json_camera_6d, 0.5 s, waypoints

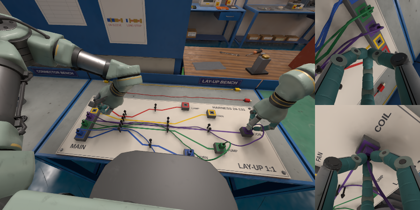R 406 91 512, 0 67 75, -10 74 -66, 8, tips 0 -9 145, 13 7 146, -10 6 146. L -244 15 532, -64 46 62, -76 -48 -43, 0, tips 0 8 146, 6 -4 147, -7 -3 147. Base. Camera 1341, 0 -66 -75
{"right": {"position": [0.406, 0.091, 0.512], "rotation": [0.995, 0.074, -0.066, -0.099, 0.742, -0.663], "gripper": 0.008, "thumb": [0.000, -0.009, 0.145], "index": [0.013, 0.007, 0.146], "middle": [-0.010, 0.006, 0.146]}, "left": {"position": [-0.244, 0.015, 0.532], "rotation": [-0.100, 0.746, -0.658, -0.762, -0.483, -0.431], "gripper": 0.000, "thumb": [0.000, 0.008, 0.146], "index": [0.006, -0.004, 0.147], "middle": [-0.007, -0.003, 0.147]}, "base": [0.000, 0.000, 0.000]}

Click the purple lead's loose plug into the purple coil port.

{"right": {"position": [0.406, 0.090, 0.512], "rotation": [0.995, 0.074, -0.064, -0.098, 0.743, -0.662], "gripper": 0.021, "thumb": [0.000, -0.021, 0.146], "index": [0.018, 0.010, 0.146], "middle": [-0.018, 0.010, 0.146]}, "left": {"position": [-0.252, -0.029, 0.549], "rotation": [-0.184, 0.735, -0.653, -0.749, -0.534, -0.391], "gripper": 0.026, "thumb": [0.000, 0.022, 0.146], "index": [0.019, -0.012, 0.147], "middle": [-0.020, -0.010, 0.147]}, "base": [0.000, 0.000, 0.001]}
